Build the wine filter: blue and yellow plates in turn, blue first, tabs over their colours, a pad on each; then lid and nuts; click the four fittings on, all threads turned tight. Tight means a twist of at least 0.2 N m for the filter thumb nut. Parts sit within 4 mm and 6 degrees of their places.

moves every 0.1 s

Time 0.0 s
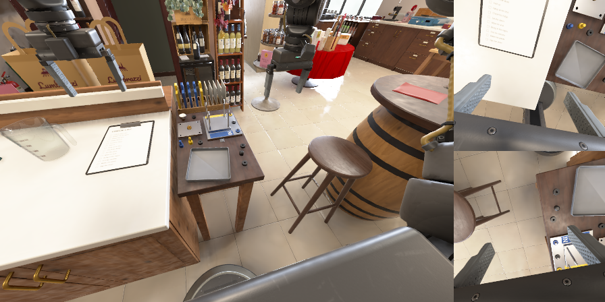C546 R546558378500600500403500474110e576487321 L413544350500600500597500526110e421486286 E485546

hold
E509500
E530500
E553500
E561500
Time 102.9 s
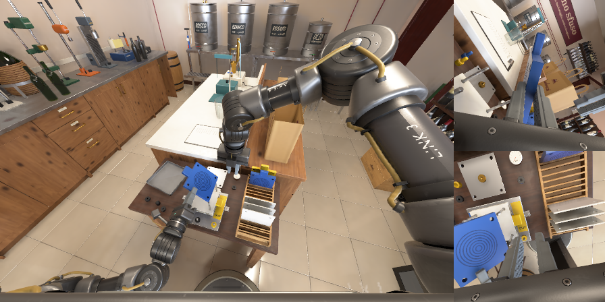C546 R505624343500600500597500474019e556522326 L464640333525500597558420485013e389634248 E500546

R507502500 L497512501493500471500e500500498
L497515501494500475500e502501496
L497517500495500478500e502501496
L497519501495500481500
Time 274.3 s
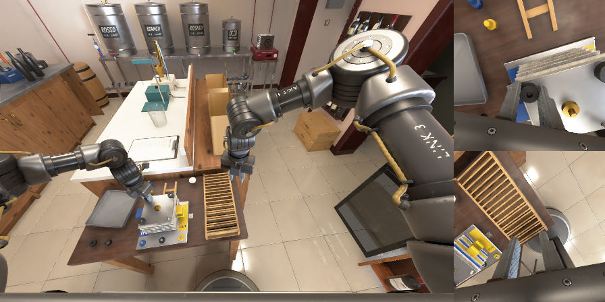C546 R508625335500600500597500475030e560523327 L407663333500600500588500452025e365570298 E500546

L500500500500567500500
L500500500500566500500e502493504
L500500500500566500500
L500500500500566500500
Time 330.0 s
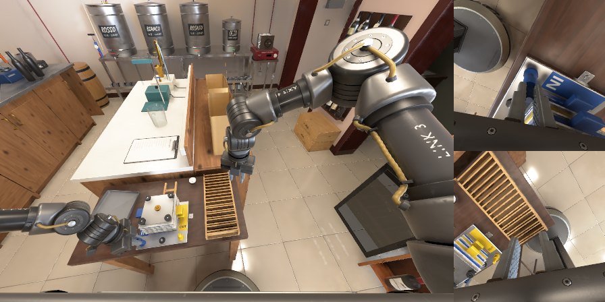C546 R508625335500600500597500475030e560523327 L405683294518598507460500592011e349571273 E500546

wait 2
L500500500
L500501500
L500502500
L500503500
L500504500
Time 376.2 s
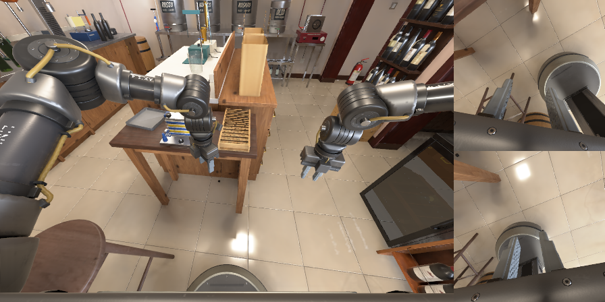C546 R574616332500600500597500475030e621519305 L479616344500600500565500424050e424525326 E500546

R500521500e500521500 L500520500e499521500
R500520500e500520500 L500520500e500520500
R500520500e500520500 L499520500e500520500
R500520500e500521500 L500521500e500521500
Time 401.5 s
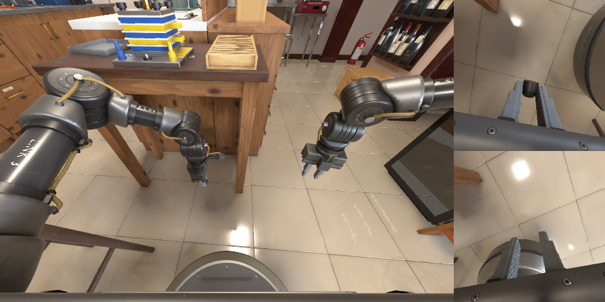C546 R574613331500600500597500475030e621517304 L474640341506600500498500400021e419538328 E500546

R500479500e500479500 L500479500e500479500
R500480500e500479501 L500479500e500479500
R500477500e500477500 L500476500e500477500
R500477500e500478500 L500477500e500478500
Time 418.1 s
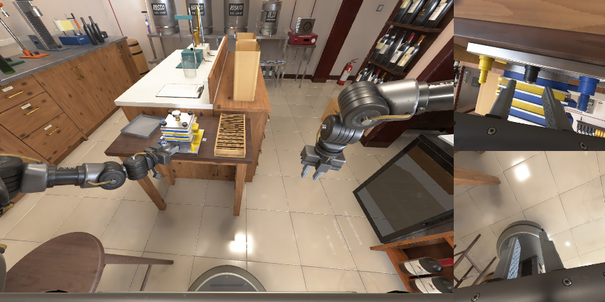C546 R574615332500600500597500475030e621518305 L431629386534534588407501536040e363568296 E500546

L491469476
L491466478
L494472483e485482483
L495481489e490487488
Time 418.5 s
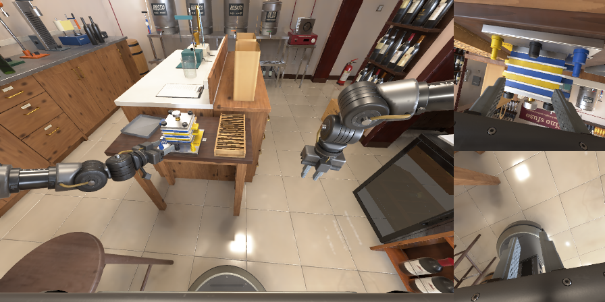C546 R574615332500600500597500475030e621518305 L428617377534534588407500536070e356561288 E500546

L498491495e496494495
Le499497499
hold
hold
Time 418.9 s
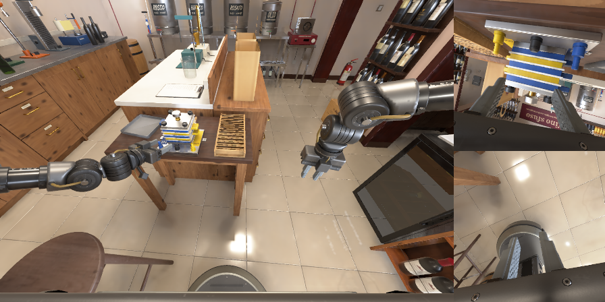C546 R574615332500600500597500475030e621518305 L427615376534534588407501536070e355559287 E500546

hold
hold
hold
hold
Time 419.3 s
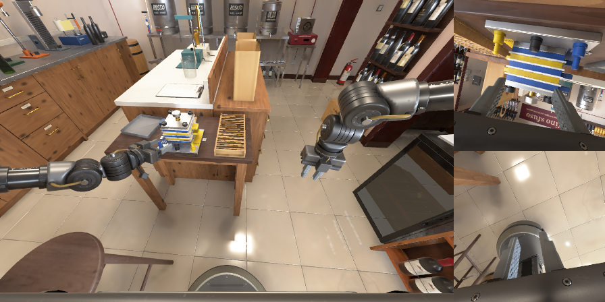C546 R574615332500600500597500475030e621518305 L427615376534534588407501536070e355559287 E500546

hold
hold
hold
hold
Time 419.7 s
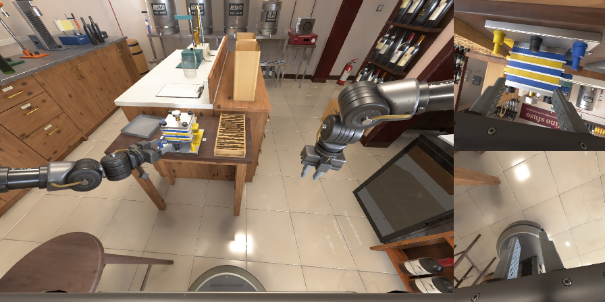C546 R574615332500600500597500475030e621518305 L427615376534534588407501536070e355559287 E500546

done
